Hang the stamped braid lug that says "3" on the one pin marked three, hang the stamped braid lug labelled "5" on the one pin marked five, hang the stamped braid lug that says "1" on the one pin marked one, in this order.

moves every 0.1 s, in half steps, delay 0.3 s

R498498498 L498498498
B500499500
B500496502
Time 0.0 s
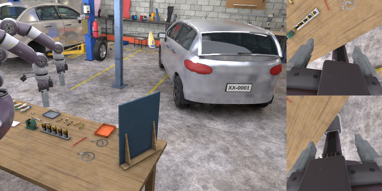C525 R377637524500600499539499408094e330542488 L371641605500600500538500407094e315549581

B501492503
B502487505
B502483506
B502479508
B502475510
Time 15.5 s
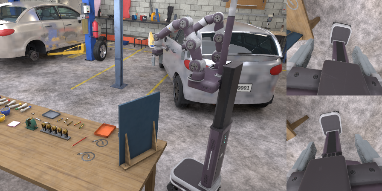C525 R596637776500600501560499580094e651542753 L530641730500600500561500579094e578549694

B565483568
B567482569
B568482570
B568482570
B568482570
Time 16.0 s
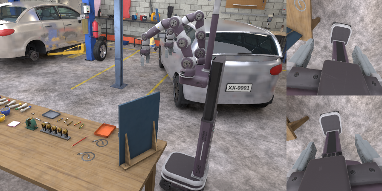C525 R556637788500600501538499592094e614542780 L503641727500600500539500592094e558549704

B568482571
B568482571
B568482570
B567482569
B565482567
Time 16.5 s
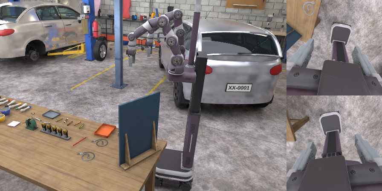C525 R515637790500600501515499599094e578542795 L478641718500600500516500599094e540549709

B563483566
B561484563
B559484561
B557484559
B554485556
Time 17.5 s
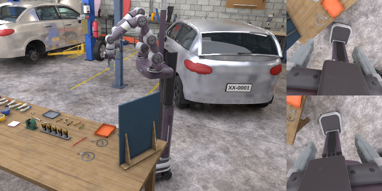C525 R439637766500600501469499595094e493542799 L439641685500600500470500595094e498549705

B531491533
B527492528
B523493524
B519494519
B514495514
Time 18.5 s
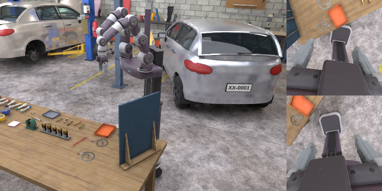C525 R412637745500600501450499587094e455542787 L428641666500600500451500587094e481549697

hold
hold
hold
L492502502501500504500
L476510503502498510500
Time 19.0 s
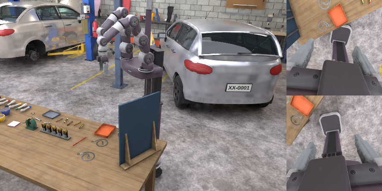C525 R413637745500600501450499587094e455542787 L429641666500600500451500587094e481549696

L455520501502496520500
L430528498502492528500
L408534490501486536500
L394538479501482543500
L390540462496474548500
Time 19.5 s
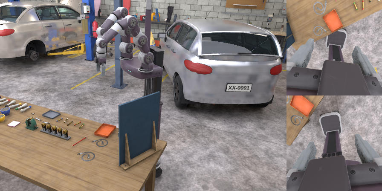C525 R413637745499600501450499587094e455542787 L419645666487599501449492585094e477551694

L396542440488466550500
L411546416481456547500
L439548394474446540500
L478554376465438530500
Re498500498 L522560369459432519500e461576481
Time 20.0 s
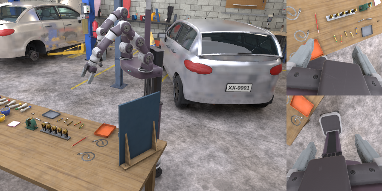C525 R413637745499600501450499587094e455542787 L391658652451586486434474571094e465562687

L569564371456426505500e464580485
Re500502500 L621566385455422489500e468582484
Re500498498 L658558404455420479500e472582483
L676542425456420474500e473580479
Re498498498 L680524442456420474500e481580475
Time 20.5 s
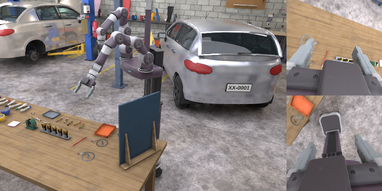C525 R413637745500600501450499587094e455542787 L398674621464568436407482532094e456578682

L671506458457424478500
L654494474459430482500
L631490491462438483500
L607488504468450484500
L582486512474462485500
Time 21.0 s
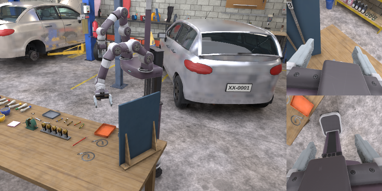C525 R413637745500600501450499587094e455542787 L443681604532538413406502466094e452597675

L558488513479472488500
L533492512488484492500
L514496507495494497500
hold
hold
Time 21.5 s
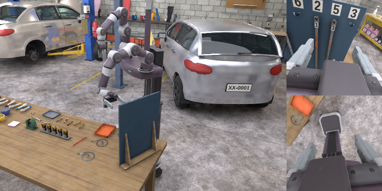C525 R413637745500600501450499587094e455542787 L465679605566512425425501434094e452610669

hold
hold
L503496504
hold
L503496504
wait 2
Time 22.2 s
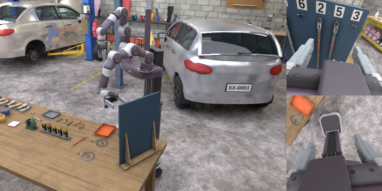C525 R413637745500600501450499587094e455542787 L466679606567511426426500433094e452611669

L515498485500500500460
L532498465500500500460
L550498445498500498460
L560498432498502498480
L556498437
L545498452
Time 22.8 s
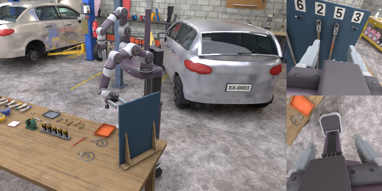C525 R413637745500600501450499587094e455542787 L470679601567510426426501433043e456611663

L532498467
L522496479
L512496491
hold
hold
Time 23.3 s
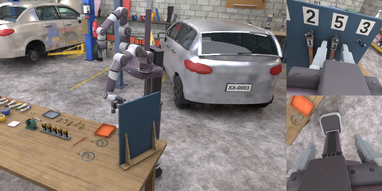C525 R413637745500600501450499587094e455542787 L482679587566510426425500433034e464612656

hold
L500498502500500500466
hold
hold
hold
L501498504502500502500
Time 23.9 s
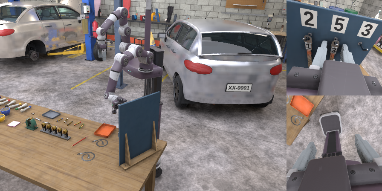C525 R413637745500600501450499587094e455542787 L483679586566510426425501434023e465612655

L499496506508500507500
L496496509513500512500
L492496512518500517500
L491496514523500520500
L491496516524500519500
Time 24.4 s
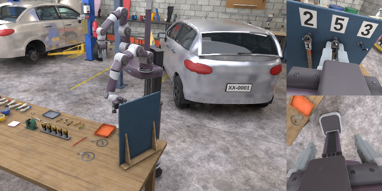C525 R413637745500600501450499587094e455542787 L483679586566515426425501434015e465608656

L493494514525500521500
L492492512523498522500
L492490512520498518500
L492488512515500513500
L494486511509500506500
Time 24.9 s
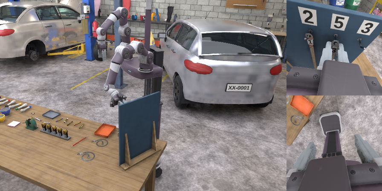C525 R413637745500600501450499587094e455542787 L480678589560541432425501434015e468594658

L493484514
L487478515
L476472513
L463476498
L450486474
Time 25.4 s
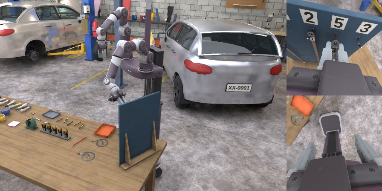C525 R413637745500600501450499587094e455542787 L478675592557552436425501434015e469587661

L453498461
L466504462
L485508475498502502500
L501510485
L509508494
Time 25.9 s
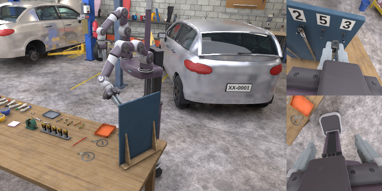C525 R413637745500600501450499587094e455542787 L467672586558552437426502433015e464593659

hold
hold
hold
hold
hold
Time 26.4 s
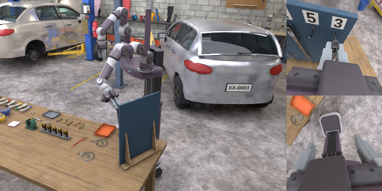C525 R413637745499600501450499587094e455542787 L467674583557552436425501434015e465595658

hold
hold
L502498502
L504504499
L507510494500500498500
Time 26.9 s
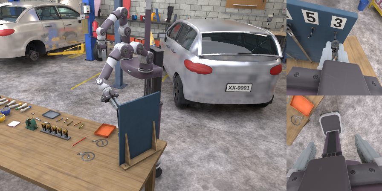C525 R413637745500600501450499587094e455542787 L466674583557552436425501434015e465595658

L511512494
L511510494495500497500
L509508494488500492500
L509508494483500485500
L511504492477502480500
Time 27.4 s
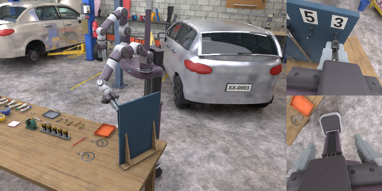C525 R413637745500600501450499587094e455542787 L468676581557552437425502434015e465597657

L510500490475502479500
L512498489473500477500
L512498491473500477500
L511498494478500482500
L507496496485502489500
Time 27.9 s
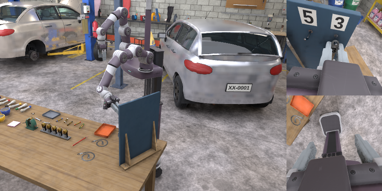C525 R413637745500600501450499587094e455542787 L470679578563533430425501434015e463608655

L504498501492502493500
hold
hold
hold
hold
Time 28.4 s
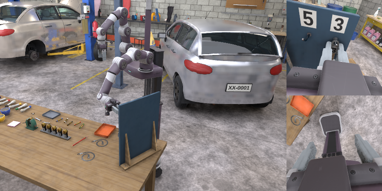C525 R413637745500600501450499587094e455542787 L472679576566511426425501434015e462619654

hold
hold
hold
L500496502500500500519
hold
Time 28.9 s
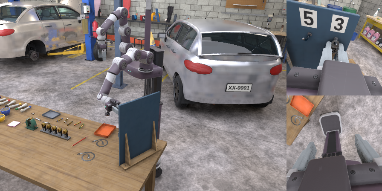C525 R413637745500600501450499587094e455542787 L472679576566511426425501434015e462619654

L503498504
hold
L496498509
L484498522
L474498540
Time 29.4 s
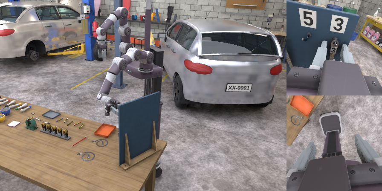C525 R413637745500600501450499587094e455542787 L472679576566511426425501434034e462619654

L465496558
L484496569
L524498575500498500500
L558496574
L576496570
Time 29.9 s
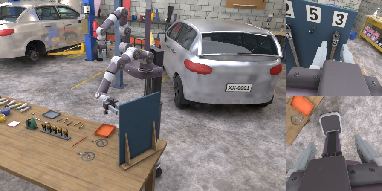C525 R413637745500600501450499587094e455542787 L466679585565512425425501434034e457616660

L580498569
L579498567498496498500
L577498568
L577498568
L577498568
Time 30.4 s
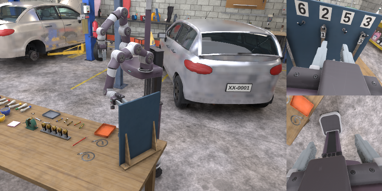C525 R413637745500600501450499587094e455542787 L480679602565512425424501435034e459607663

L579498567
L576498550498498498500
L568498514
L556498484
L545498470
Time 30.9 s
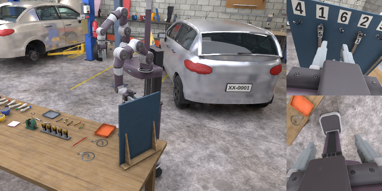C525 R413637745500600501450499587094e455542787 L502678621566511425425501434034e465604665

L534498468
L526498476
L516498487
hold
hold
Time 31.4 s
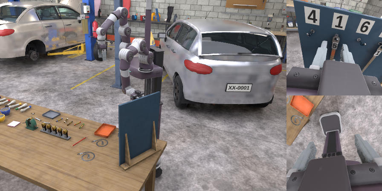C525 R413637745500600501450499587094e455542787 L514679617566510426425501433034e474604659

hold
hold
L502498502500500500466
hold
hold
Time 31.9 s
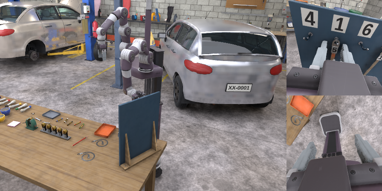C525 R413637745500600501450499587094e455542787 L516679615566510426425501433034e476604657

hold
L501496504502500502500
L497496507508500507500
L494498509513500512500
L492498510518500517500
